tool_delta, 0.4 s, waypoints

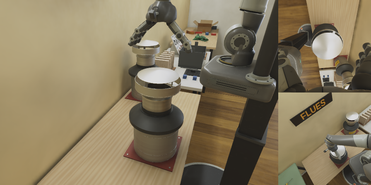R 82 196 754, -2 100 3, -87 -3 49, 152, tips 0 -120 156, 30 118 160, 0 118 160, -30 119 160. Camera 809, 0 47 88, 100 0 0

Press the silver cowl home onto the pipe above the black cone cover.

done
